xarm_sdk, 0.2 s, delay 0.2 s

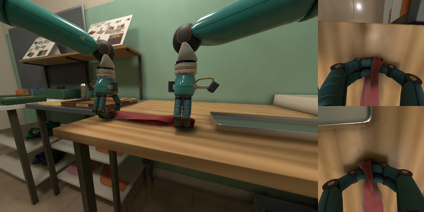R 484 57 2, 0 0 -100, -100 1 0, 3, tips 0 -14 129, 12 5 131, -12 7 130. L 486 332 1, 0 0 -100, 100 -1 0, 4, tips 0 18 130, 12 -3 130, -12 -3 130. Base. Camera 176 30 119, 93 31 -18, 32 -95 0
right.set_servo_cartesian([484.2, 56.8, 1.6, -179.9, -0.2, -90.3])
right.set_gripper_position(19)
right.move_thumb(0.0, -14.2, 129.4)
right.move_index(11.5, 4.7, 130.6)
right.move_middle(-11.5, 6.7, 130.0)
left.set_servo_cartesian([486.3, 332.4, 0.8, 179.8, -0.1, 89.2])
left.set_gripper_position(28)
left.move_thumb(0.0, 18.3, 130.2)
left.move_index(11.5, -2.9, 129.9)
left.move_middle(-11.5, -3.0, 130.3)
base.move(0.0, 0.0, 0.0)

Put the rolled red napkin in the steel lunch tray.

right.set_servo_cartesian([484.1, 56.8, 7.4, -179.9, -0.3, -90.4])
right.set_gripper_position(0)
right.move_thumb(0.0, -8.4, 126.6)
right.move_index(11.5, 0.8, 128.4)
right.move_middle(-11.5, 2.9, 128.2)
left.set_servo_cartesian([486.4, 332.0, 6.5, 179.9, -0.1, 89.3])
left.set_gripper_position(0)
left.move_thumb(0.0, 10.2, 126.4)
left.move_index(11.5, 2.1, 127.8)
left.move_middle(-11.5, 1.9, 128.3)
base.move(0.0, -0.1, 0.0)
